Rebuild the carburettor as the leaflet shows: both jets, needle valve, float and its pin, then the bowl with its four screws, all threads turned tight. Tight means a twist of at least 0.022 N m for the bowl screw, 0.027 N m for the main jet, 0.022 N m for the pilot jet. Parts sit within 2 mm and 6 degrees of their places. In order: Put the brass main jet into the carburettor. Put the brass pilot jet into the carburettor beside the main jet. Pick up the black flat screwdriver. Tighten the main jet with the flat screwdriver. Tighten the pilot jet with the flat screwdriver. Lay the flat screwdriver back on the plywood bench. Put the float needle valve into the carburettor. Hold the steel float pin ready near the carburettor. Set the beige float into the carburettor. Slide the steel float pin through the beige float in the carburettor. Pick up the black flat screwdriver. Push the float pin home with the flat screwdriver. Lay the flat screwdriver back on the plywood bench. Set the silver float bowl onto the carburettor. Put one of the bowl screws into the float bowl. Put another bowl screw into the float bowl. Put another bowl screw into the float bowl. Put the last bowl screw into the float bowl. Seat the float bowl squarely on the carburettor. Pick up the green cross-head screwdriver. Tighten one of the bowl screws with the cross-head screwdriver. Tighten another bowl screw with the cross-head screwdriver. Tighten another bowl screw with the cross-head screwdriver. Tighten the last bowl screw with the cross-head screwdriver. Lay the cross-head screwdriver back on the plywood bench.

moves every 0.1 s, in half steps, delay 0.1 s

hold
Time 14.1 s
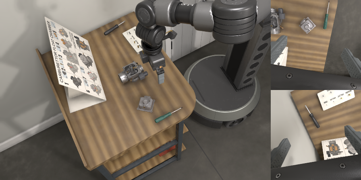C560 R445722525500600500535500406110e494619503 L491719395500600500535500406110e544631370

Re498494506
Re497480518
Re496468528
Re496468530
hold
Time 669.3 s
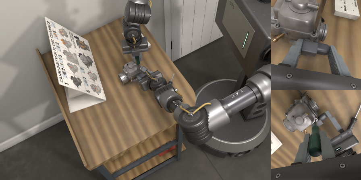C560 R471759436500600500600500504018e487671493 L474791437460557572588500548050e523719336

R500502500500520500500
R500504500498520498500
R500504500498514498500
R500502500
R500502500500502500500
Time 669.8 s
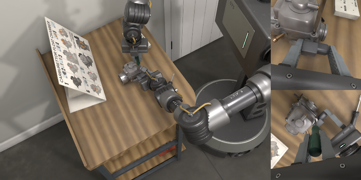C560 R471759436500600500599500490018e486672494 L474791437460557572588500548050e523719336

hold
hold
R500502500500472500505
R500502500500444500500e505488497
R502502500500426500500
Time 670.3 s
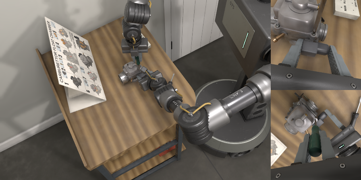C560 R471759436500600500600500506018e486671493 L474791437460558572588500548050e523719336

R502504500500428500500
R500504500500452500500
R500506500
hold
R500508500
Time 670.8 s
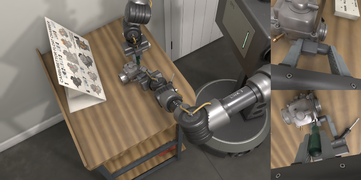C560 R471759436500600500592500538018e487670493 L474791437460557571587500549050e523719337

hold
hold
hold
R498508502500508500500
R498506502500520500505
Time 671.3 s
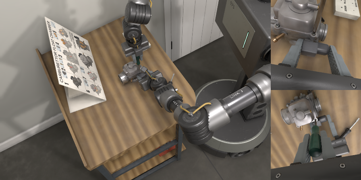C560 R471759436500600500593500537020e487670493 L474791437460557571587500549050e523719337

R498506502500526500500
R498506502500528500500
R500506502500528500500e498504500
R500506502500530500500
R500506502500528500500
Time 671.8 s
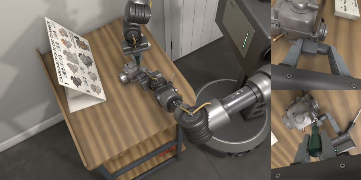C560 R471759436500600500599500514020e487671493 L474791437460558571587500549050e523719337

R498506502500526500500
R498506500500518500500
R500506500
hold
hold
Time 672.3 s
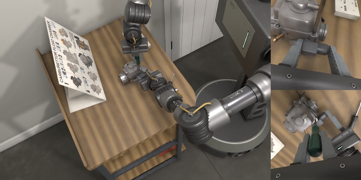C560 R471759436499600500600501501020e486672494 L474791437460557571587500549050e523719337

hold
R500504500
R500502500500502498500
R500502500500510498500
R500502500500522500500
